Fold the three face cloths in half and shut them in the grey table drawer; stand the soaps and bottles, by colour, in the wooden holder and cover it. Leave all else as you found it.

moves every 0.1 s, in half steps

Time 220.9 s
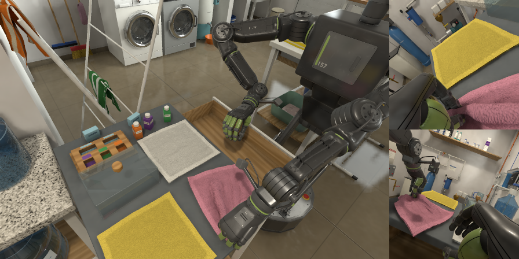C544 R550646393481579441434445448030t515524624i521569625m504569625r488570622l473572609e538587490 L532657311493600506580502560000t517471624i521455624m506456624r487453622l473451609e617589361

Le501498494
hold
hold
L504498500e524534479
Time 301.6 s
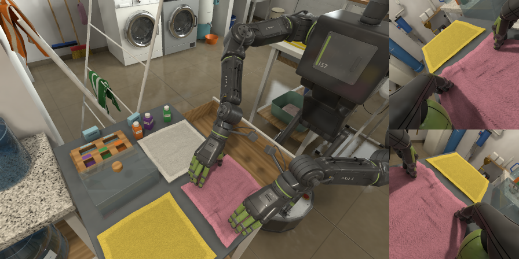C544 R524656358504600492434497425096t515488622i521604625m504606625r487607622l472605602e546574448 L551657325494600507588502548096t515512623i521394624m504394625r488393622l472396602e651616343

Rt501504501
Rt500503501
Lt501499500
hold
Lt501498500
Rt500503501 Lt501497500
Rm500502500 Lt501496501m501499500
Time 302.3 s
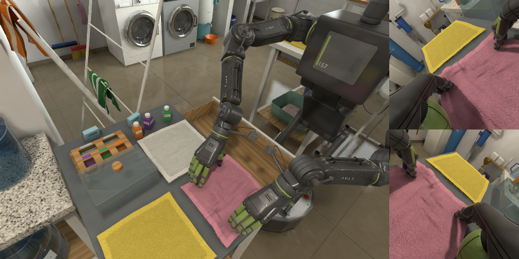C544 R524656358504600492434497425096t516490623i521604625m504606625r487607622l472605602e546574448 L551657325494600507588502548096t516511622i521394624m504394625r488393622l472396602e651616343

hold
Rm501502500
R502508501
hold
Lt500497500
R504508502501500498500
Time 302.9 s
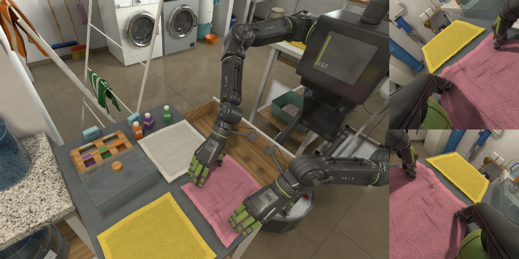C544 R524656358504600492434497425096t516490623i521604625m504606625r487607622l472605602e546574448 L551657325494600507588502548096t516511623i521394624m504393625r488393622l472396602e651616343

Rt499503501
hold
Lt499498501
Rt500502500
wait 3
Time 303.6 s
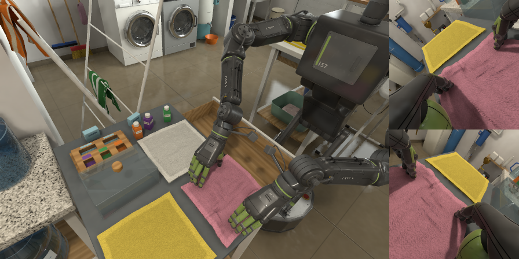C544 R524656358504600492434497425096t515490623i521604625m504606625r487607622l472605602e546574448 L551657325494600507588502548096t516509623i521394624m504394625r488393622l472396602e651616343

Rm501502500 Lt499499500
Rt499513503i500495501m500496500r500495500l500496502 Lt499489502i500505501m500505500r500505500l500503502
Rt500512502i500495501m500495500
R502506501 Lt499490501i500506501m500506500l500503502
Rt500504501i500500499m500494500r500496500 Lt499496501i500506500m500507501r500505500l500504502
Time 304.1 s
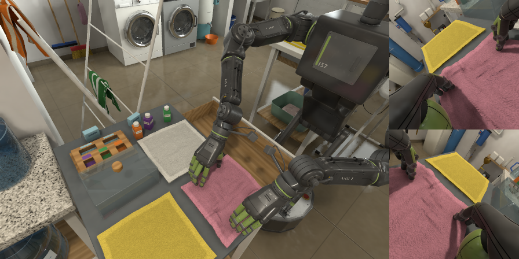C544 R524656358505600492434498425092t515494624i521597627m504605625r487602622l472601604e546574448 L551657325495600507588501548095t516507624i521400625m504394624r488397622l472399604e651615343

Rm500494501r500496500 L504506502i500506500
Ri500502499m500493501 L504506502i500506500m501507501r500505500l500503502
Ri500507498r500496500l500504498 Li500506500r500505500
Rr500496500 Li500506501m501507501r500505500l500502501
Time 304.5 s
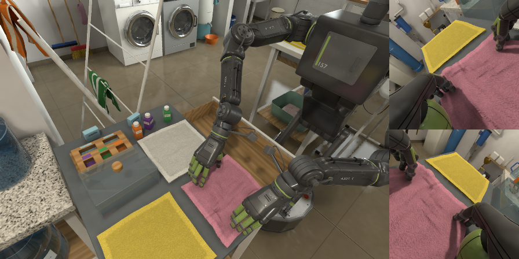C544 R523656357505600492434498425092t515494624i521598627m504603625r487598622l472603603e546574448 L550657325495600507588501548091t516507624i521407625m504396624r488403621l472403606e651615343

Rm500494500r500496500 Li500506501r500505500l500505502
R504506506r500496500 Li500506500m500502500r500505500l500505502
Rr500496500 Li500504500m500501501r500505500l500505502
Rm500494500r500496500 Lt499497501i500504500r500505500l500506501
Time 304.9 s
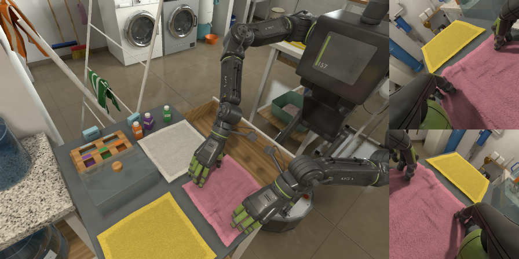C544 R524656358505600492434498425092t515495624i521602625m504600625r488593622l472605602e546574448 L550657325495600507588501548088t516507624i521411625m504397625r488408621l472410609e651615343

R503508504m500494500r500496500 L505508503i500505500r500505500
R503508504m500494501r500496500 Lr500505500l500504500
Rm500493501r500496500 Lt499499500m500501500r500505500l500504500
Rr500495500 Li500505500r500505500l500504500
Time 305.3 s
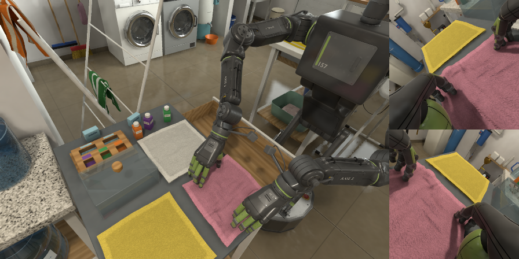C544 R524656357505600492434498425091t515494624i521602625m504598625r488588622l472605602e546574448 L551657325495600507588501548086t516506624i521415625m504396625r488414621l473416609e651615343

Rr500495500 Li500505500r500505500l500504500
Rt500512502i500497501m500497501r500508500 Li500505500r500505500l500504500
Rt501528502i500489503m500492501l500499501 Li500505500r500505500l500504500
Rt502543498i500481503m500488500l500498501 Li500505500r500505500l500504500
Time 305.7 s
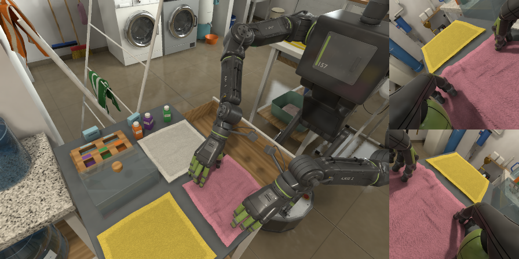C544 R524656358505600492434498425081t515501625i521597627m504598625r488594622l472604602e546574448 L551657325495600507588501548084t516506624i521419625m504396625r488419621l473421609e651615343

Rt502542497i500482503 L504508502i500505500r500505500l500504500
Rt502535494i500486501m500489499r500499500l500498501 Li500505500r500505500l500504500
R499510502t502532488i500479495m501481498r500490500l500497502 Li500505500r500505500l500504500
Rt502520490i500478494m500481498r500482500l500497502 Li500505500r500505500l500504500
